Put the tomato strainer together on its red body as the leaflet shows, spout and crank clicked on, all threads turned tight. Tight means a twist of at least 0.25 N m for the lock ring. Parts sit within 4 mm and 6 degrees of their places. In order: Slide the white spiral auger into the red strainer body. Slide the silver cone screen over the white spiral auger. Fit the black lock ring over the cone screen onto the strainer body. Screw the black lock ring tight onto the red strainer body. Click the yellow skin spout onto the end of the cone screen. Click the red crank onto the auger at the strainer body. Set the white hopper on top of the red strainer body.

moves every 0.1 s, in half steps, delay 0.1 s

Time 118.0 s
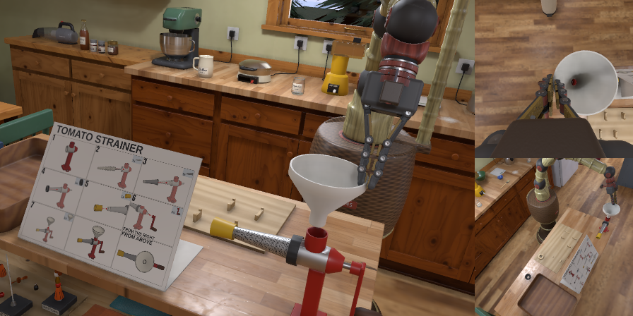C522 R563573417483593467408497538003e604482539

R499518502498500496500
R500522500
R501522503
R499524504
R499520504
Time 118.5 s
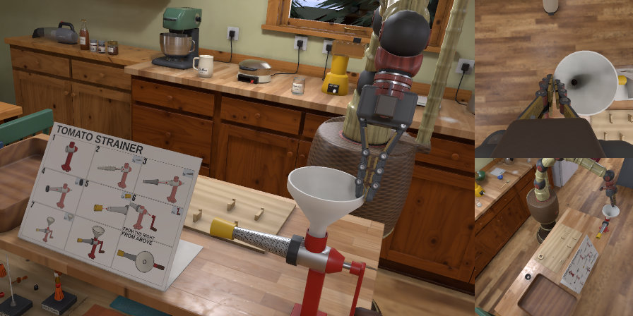C522 R564580416486593466408500539003e603484538

R498518503
R499510502
R499506502
hold
hold
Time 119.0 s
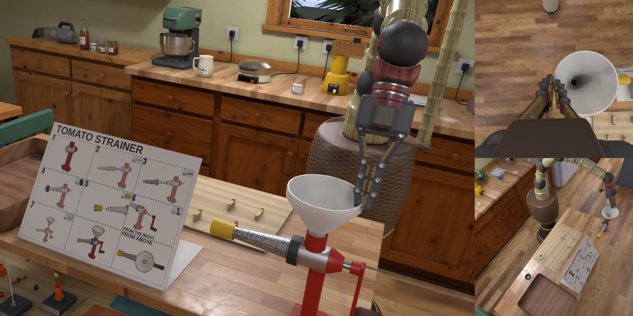C522 R564584416485593466408500539003e603485537

R498502503498500499520
hold
hold
hold
hold
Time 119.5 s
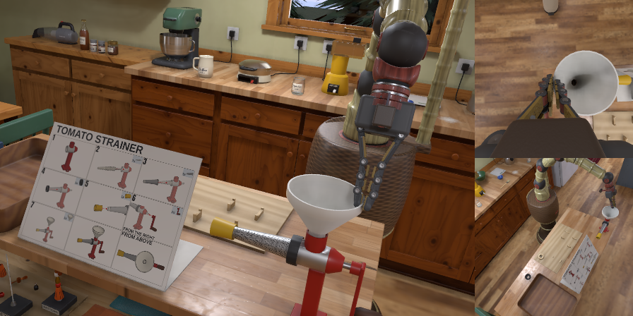C522 R564584416485593465408500539003e603485537

R499496504500500500500
hold
hold
R501494503
R499488504
